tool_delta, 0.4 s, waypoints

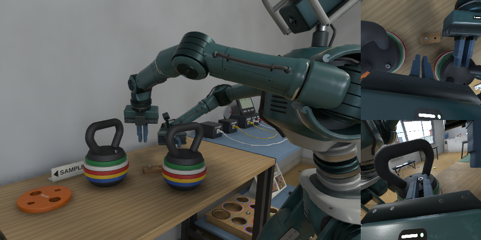R -8 276 920, 19 -2 -98, -98 1 -19, 12. L -127 253 908, 0 95 30, 100 0 0, 7. Base. Camera 412, 1 20 98, 100 -3 0

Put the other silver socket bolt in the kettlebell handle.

R493500500500500500488 L500500500500500500502
